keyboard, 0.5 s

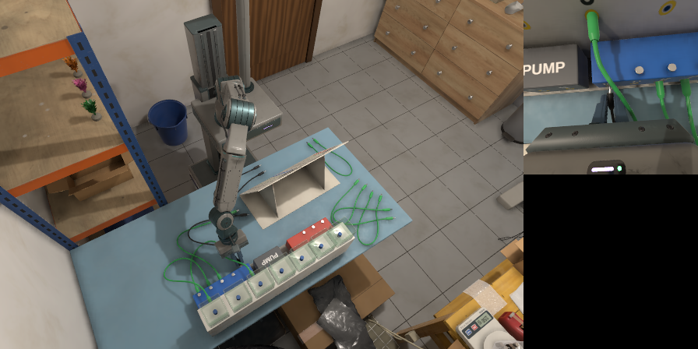R -66 1224 383, 25 88 -40, -85 0 -52, 11. Base. Camera 1266, 2 84 53, 100 -2 0

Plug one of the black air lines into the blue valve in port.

> d5 f4 s8 x11
